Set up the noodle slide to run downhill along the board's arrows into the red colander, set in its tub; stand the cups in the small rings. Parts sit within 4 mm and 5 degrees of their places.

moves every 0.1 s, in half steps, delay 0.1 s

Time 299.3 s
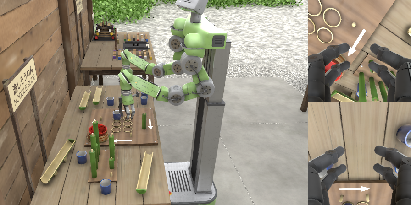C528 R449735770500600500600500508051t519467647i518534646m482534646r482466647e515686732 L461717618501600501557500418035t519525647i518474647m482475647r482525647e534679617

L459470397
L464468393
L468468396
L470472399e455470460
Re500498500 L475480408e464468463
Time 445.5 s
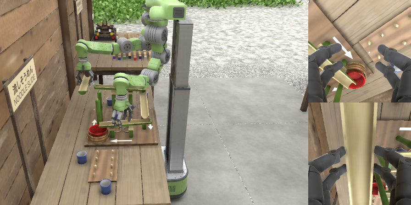C528 R385698702500600500599500512044t519471647i518530646m482530647r482471647e451644742 L459711593500600500447500415062t518539646i518461646m482461646r482539646e496669657

R558442414
R564448412499500498500
R566454411499502498500e517466455 Le499502498
R567462413499504498500
R563474422499504498500
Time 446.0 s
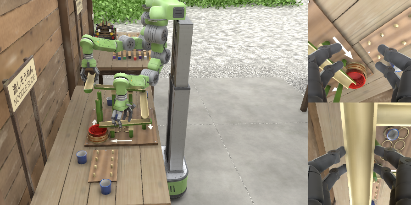C528 R400685679500600501599500512044t519471647i518530646m482530647r482471647e455636731 L459711593500600500447500415062t518539646i518461646m482461646r482539646e496669657

R556486434500506500500
R544504450
R532518464498504501500
R517532482497502499500
R507536496
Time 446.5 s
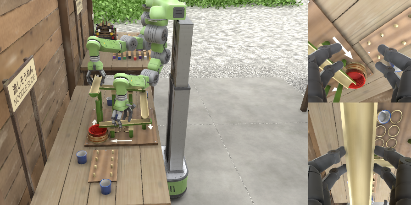C528 R412683663500600501600500508044t519471647i518530646m482530647r482471647e459635722 L459711593500600500447500415062t518539646i518461646m482461646r482539646e496669657

R502526503
hold
hold
R504498502
hold
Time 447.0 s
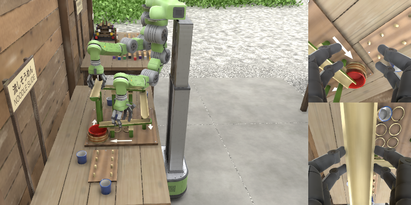C528 R413689662500600500600500508044t519471647i518530646m482530647r482471647e459638722 L459711593500600500447500415062t518539646i518461646m482461646r482539646e496669657

hold
R502508503498498501500
R502516503
R502520503
R502516503
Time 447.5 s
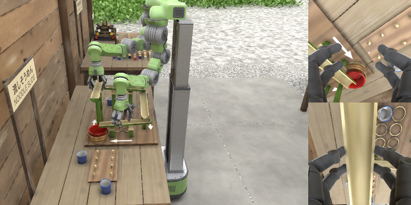C528 R413691662500600500600500509044t519471647i518530646m482530647r482471647e460639723 L459711593500600500447500415062t518539646i518461646m482461646r482539646e496669657

R502516503
R502514503
R501510502
R502508503
hold
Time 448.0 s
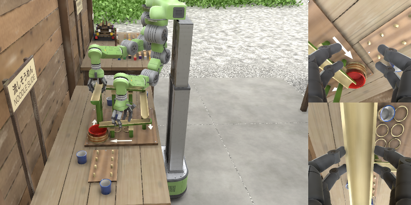C528 R413695662500600500600500509044t519471647i518530646m482530647r482471647e460642723 L459711593500600500447500415062t518539646i518461646m482461646r482539646e496669657

R502500503
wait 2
Rt500505499i500492499m500492499r500507499
Rt500501500i500499500m500499500r500501500
Rt500499500i500501500m500501500r500499500
Rt500499500i500502500m500502500r500499500
Rt500498500i500502500m500502500r500498500
Rt500497500i500503500m500502500r500497500
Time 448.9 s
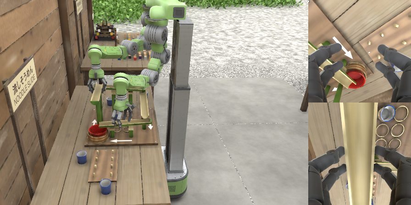C528 R413695662500600500600500509048t519469647i518533647m482532647r482469647e460642723 L459711593500600500447500415062t518539646i518461646m482461646r482539646e496669657

Rt500492500i500507500m500507500r500492500
Ri500506500
Ri500504500
hold
hold
hold
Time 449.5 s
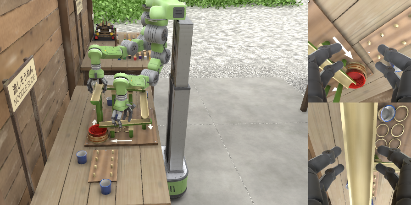C528 R413695662500600500600500509062t519461647i518539647m482539647r482461647e460642723 L459711593500600500447500415062t518539646i518461646m482461646r482539646e496669657

R502476503t500495500i500505500m500506500r500494500
R503452505t500493500i500507500m500507500r500493500
R504444514500504500500
R505454527500510500500
R506470552500522500500
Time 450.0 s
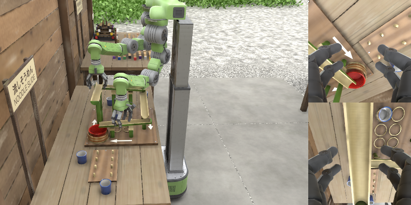C528 R413687663500600499600500507075t519454647i518545647m482545647r482455647e460639723 L459711593500600500447500415062t518539646i518461646m482461646r482539646e496669657

R508482575500530500500
R510498594502540499500m500501500
R511508608502546499500
R511516615502548499500
R510522613502548499500
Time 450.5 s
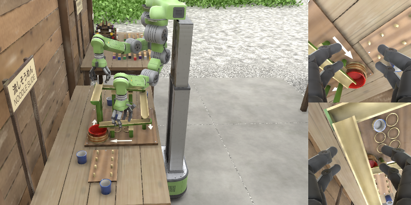C528 R415685685499600499597501476076t519454647i518546647m482546647r482455647e466643737 L459711593500600500447501415062t518539646i518461646m482461646r482539646e496669657

R511528610501550497500
R511532610502550499500
R508538610502552499500
R507544608502556499500
R506552604502558499500
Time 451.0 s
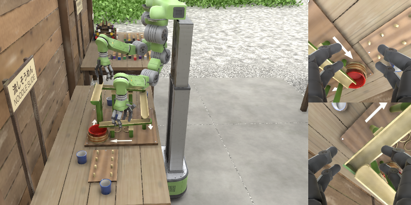C528 R416693712499600499577500436076t519454647i518546647m482546647r482455647e476653755 L459711593500600500447500415062t518539646i518461646m482461646r482539646e496669657

R508560598502558499500
R506572587502560499500
R507580578502560499500
R507588566502558499500e532546523
R508594560502556499500 Le501492502
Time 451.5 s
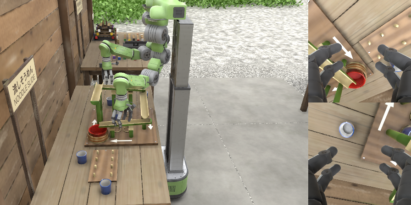C528 R417708733500600499539499408076t519454647i518546647m482546647r482455647e485665765 L459711593500600500447500415062t518539646i518461646m482461646r482539646e496669657

R507598554500552500500
R506596545500548500500
R505588535501538502500
R505578523501526502500
R503562512
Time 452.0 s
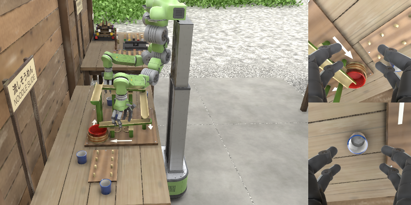C528 R419733745501600500496500400076t519454647i518546647m482546647r482455647e491676769 L459711593500600500447500415062t518539646i518461646m482461646r482539646e496668657

R503548505500504500500
R503526501
R501508502
hold
hold
R503518501t500503500i500497500m500498500r500503500
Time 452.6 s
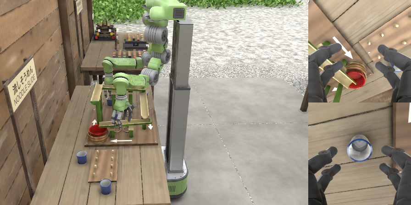C528 R419743747501600500491500400076t519454647i518546647m482546647r482455647e492679769 L459711593500600500447500415062t518539646i518461646m482461646r482539646e496668657

R503538501t500505500i500495500m500495500r500505500
R503544501
R503538501t500505500i500495500m500495500r500505500
R503530501t500505500i500495500m500495500r500505500
R504522502t500505500i500495500m500495500r500505500
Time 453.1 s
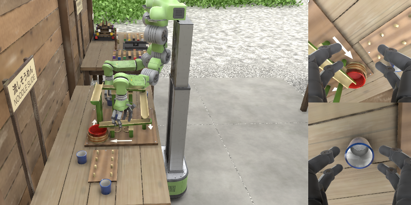C528 R419751747501600500491500400066t519459647i518541647m482541647r482459647e492681769 L459711593500600500447500415062t518539646i518461646m482461646r482539646e496668657

R501510502t500505500i500495500m500495500r500505500
Rt500505500i500495500m500495500r500505500
Rt500505500i500495500m500495500r500505500
Rt500505500i500495500m500495500r500505500
Rt500505500i500495500m500495500r500505500
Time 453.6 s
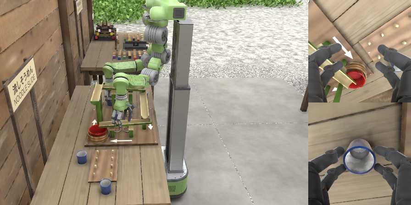C528 R419754747501600500491500400050t519467647i518533647m482534647r482467647e492681769 L459711593500600500447500415062t518539646i518461646m482461646r482539646e496668657

Rt500506500i500495500m500495500r500506500
Rt500501500i500499500m500499500r500506500
Rt500503499i500495499m500495499r500504499
Rt500507498i500489497m500489497r500509497
Rt500511497i500484496m500484496r500513496
R501496502t500510497
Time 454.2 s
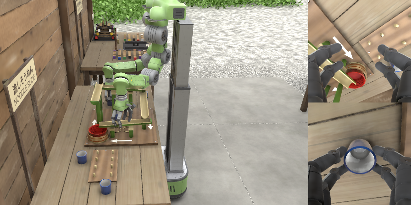C528 R419754747500600500491500400042t519472647i518530646m482530647r482471647e492681769 L459711593500600500447500415062t518539646i518461646m482461646r482539646e496668657

R501474502i500486497r500513497
R498448501500502500500
R493422500500510500500
R486408499500516500500
R477398500500524500500
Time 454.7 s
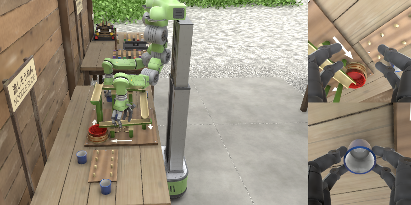C528 R418742747500600500486500401041t519472646i518529646m482530646r482472647e492680769 L459711593500600500447500415062t518539646i518461646m482461646r482539646e496668657

R469396500500528500500
R465394500500532500500
R464396498500534500500
R464396498502536499500
R462396499502536499500
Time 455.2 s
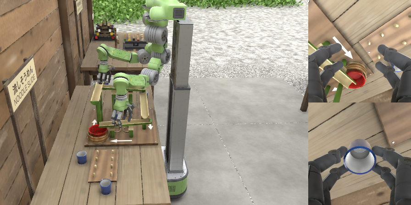C528 R409716746499600500461500408041t519472646i518529646m482530646r482472647e483673767 L459711593500600500447500415062t518539646i518461646m482461646r482539646e496668657

R462398499499534498500
R464402498499534498500
R469414500500530500500
R474426499500526500500
R479442501500522500500
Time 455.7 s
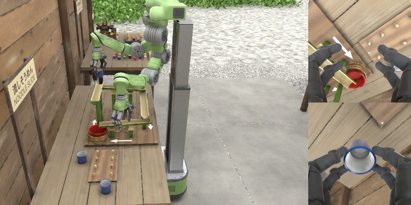C528 R400692746500600500436500423041t519472646i518529646m482530646r482472647e471658764 L459711593500600500447500415062t518539646i518461646m482461646r482539646e496668657

R485454502500516500500e486450497 Le500502500
R494474501e495470499
Re500488500 Le500502500
hold
hold
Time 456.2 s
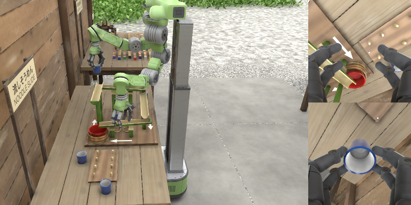C528 R397685745500600500429500429041t519472646i518529646m482530646r482472646e467649763 L459711593500600500447500415062t518539646i518461646m482461646r482539646e496668657

hold
R501500502500502500500
B499502500
B494507500
B487516500
B479525500
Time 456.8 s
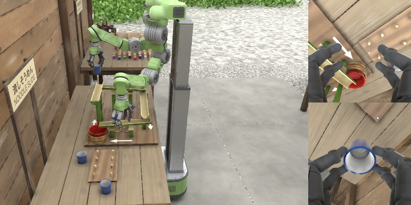C528 R397685745501600500429500430041t519472646i518529646m482530646r482472646e468649762 L459711592500600500447500415062t518539646i518461646m482461646r482539646e497668656

B473533500
B467540500
R508494493 B462546500
B458550500
B456552501
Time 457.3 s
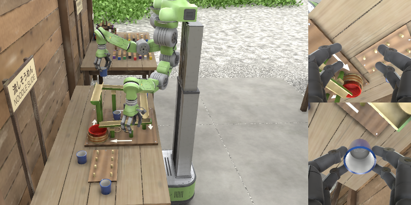C528 R414685728500600500429500430041t519472646i518529646m482530646r482472646e484649746 L476711576500600500447500415062t518539646i518461646m482461646r482539646e513668640

B455554501
B455555500
B456554500
B458550500
B461546501
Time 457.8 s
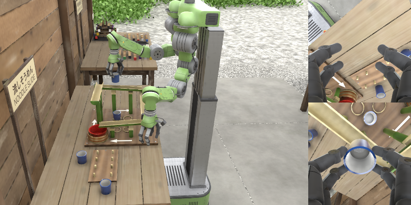C528 R436685705501600500429500430041t519472646i518529646m482530646r482472647e509649720 L498711553500600500447500415062t518539646i518461646m482461646r482539646e538668614

B466541500
B471535500
B478527500
B484519500
B492511500
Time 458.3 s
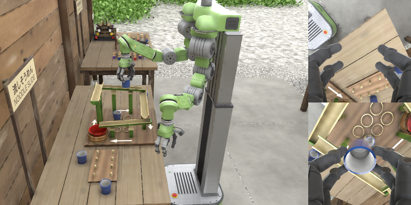C528 R458684684500600500429500430041t519472646i518529646m482530646r482472646e527649702 L520711531500600500447500415062t518539646i518461646m482461646r482539646e556668596

hold
hold
hold
hold
hold
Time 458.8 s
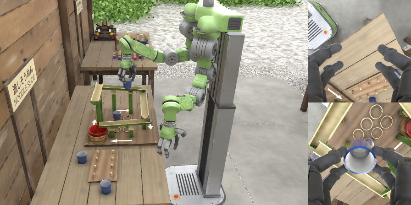C528 R459685682501600500429501430041t519472646i518529646m482530646r482472646e529649699 L521711529500600500447500415062t518539646i518461646m482461646r482539646e559668594

hold
R504522502500510500500
R500550504500522500500e501534502
R498576508500534500500
R498586508500540500500
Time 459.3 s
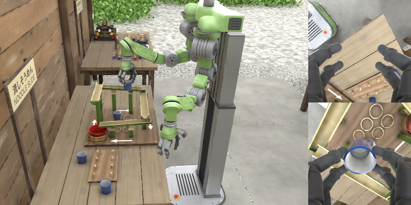C528 R460690681501600500424501435041t519472646i518529646m482530646r482472646e529652699 L522711529500600500447500415062t518539646i518461646m482461646r482539646e559668593

R499596510500544500500e512560504 Le500498500
R500600507499544503500
R503604505499544503500
R503600505499542503500
R502598508501538502500
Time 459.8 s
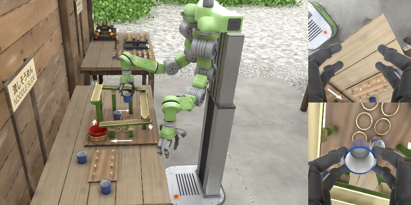C528 R459714683501600500405501467041t519472646i518529646m482530646r482472646e532668700 L521711529500600500447500415062t518539646i518461646m482461646r482539646e559668593

R502592511499530503500
R502582511498522501500t499509498i501486497m501486497r501514497
R502568511498514501500
R501554506i501486497m501486497r501513497
R502542503
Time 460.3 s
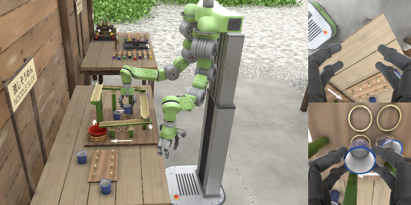C528 R459737685501600500400501492041t518472647i518529646m482530647r482472647e534677701 L521711529500600500447500415062t518539646i518461646m482461646r482539646e559668593

R503522501
hold
R501498502
R501498502
hold
hold
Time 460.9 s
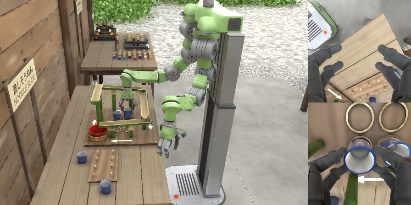C528 R459743685500600500400500492041t518472647i518529646m482530647r482472647e534678701 L521711529500600500447500415062t518539646i518461646m482461646r482539646e559668593

hold
R501498502
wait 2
R499510505
R497522507
R499528505
R502526503
R504520502
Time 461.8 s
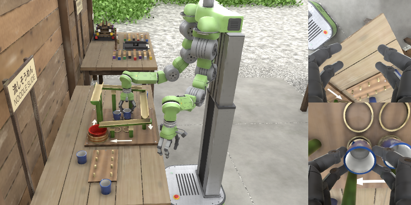C528 R458747686500600500400500492041t518472647i518529646m482530647r482472647e533679701 L521711529500600500447500415062t518539646i518461646m482461646r482539646e559668593

R501514502
R501506502
hold
hold
hold
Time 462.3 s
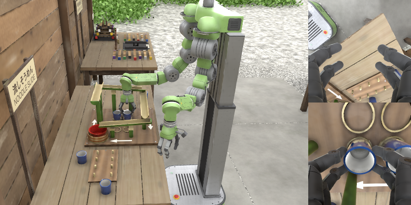C528 R458750686500600500400500492041t518472647i518529646m482530647r482472647e533679701 L521711529500600500447500415062t518539646i518461646m482461646r482539646e559668593

Rt500505499i500493499m500493499r500507499
Rt500501500i500499500m500499500r500501500
Rt500499500i500501500m500501500r500499500
Rt500498500i500501500m500501500r500498500
Rt500498500i500502500m500502500r500498500
Rt500497500i500503500m500503500r500497500
Rt500497500i500503500m500504500r500497500
Rm500502500
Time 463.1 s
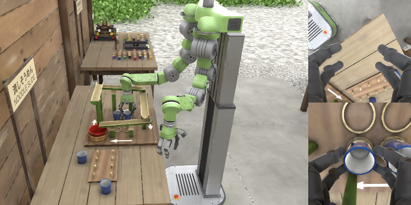C528 R458750686500600500400500492047t519469647i518532647m482533647r482468647e533679701 L521711529500600500447500415062t518539646i518461646m482461646r482539646e559668593

hold
Rm500499500
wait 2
R501478502
R502456499
R500442496
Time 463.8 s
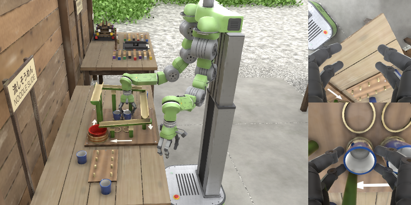C528 R458750686500600500400500492051t519466647i518534647m482534647r482466647e533679701 L521711529500600500447500415062t518539646i518461646m482461646r482539646e559668593

R501440490
R501426486
R502412485500498500500
R505398492500494500500
R509390504502492499500
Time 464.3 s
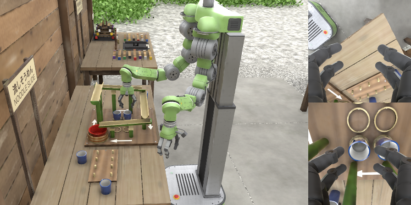C528 R458734683500600500400500492051t519466647i518534647m482534647r482466647e533676701 L521711529500600500447500415062t518539646i518461646m482461646r482539646e559668593

R512390516502488499500
R513398529499482498500
R512416547499472498500
R512436563501464497500e510442517 Le500502500
R513458583502454499500
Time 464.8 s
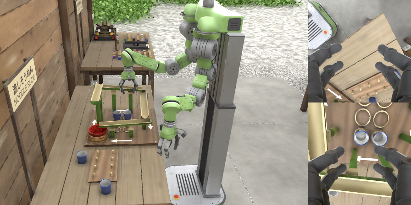C528 R460705688499600499403499477051t519466647i518534647m482534647r482466647e533666702 L521711529500600500447500415062t518539646i518461646m482461646r482539646e559668593

R512474598502446499500
R514494604502442499500
R512500605502440499500
R515512603500440500500
R519520598500438500500
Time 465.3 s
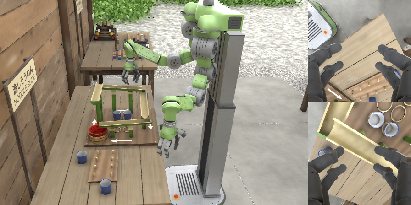C528 R463699711500600500423500436051t519466647i518534647m482534647r482466647e537658708 L521711529500600500447500415062t518539646i518461646m482461646r482539646e558669593

R522530594502438499500
R523536592503440501500
R525542588503440501500
R526548585503440501500
R526552582500440500500
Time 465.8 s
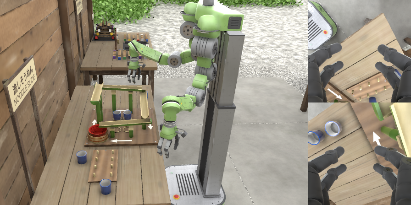C528 R468707735500600499467499406051t519466647i518534647m482534647r482466647e540658712 L521711529500600500447500415062t518539646i518461646m482461646r482539646e558669593

R526556582501440502500
R525558581501438502500
R525558581503438501500
R525558581503440501500
R527560580503440501500
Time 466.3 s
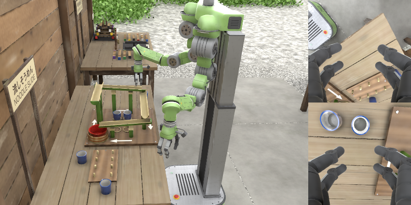C528 R474722756500600499521499402051t519466647i518534647m482534647r482466647e540661718 L521711529500600500447500415062t518539646i518461646m482461646r482539646e558669593

R527560580501440502500
R526558578501440502500
R523554573503444501500
R519548563503450501500
R517538551503460501500
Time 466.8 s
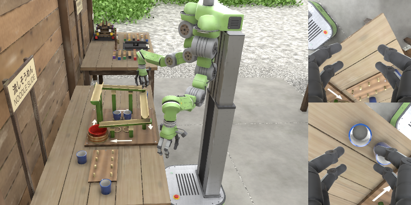C528 R480737776500600499567499426051t519466647i518534647m482534647r482466647e537663726 L521711529500600500447500415062t518539646i518461646m482461646r482539646e558669593

R514528538501472502500
R508516521501484502500
hold
hold
hold
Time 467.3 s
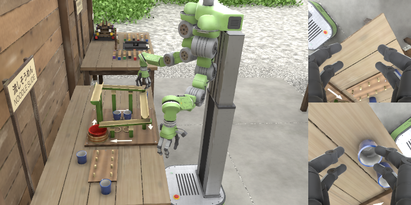C528 R483744785500600499582500442051t519466647i518534647m482534647r482466647e535663731 L521711529500600500447500415062t518539646i518461646m482461646r482539646e558669593

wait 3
R502500499
hold
hold
R502498499
hold
B500508500
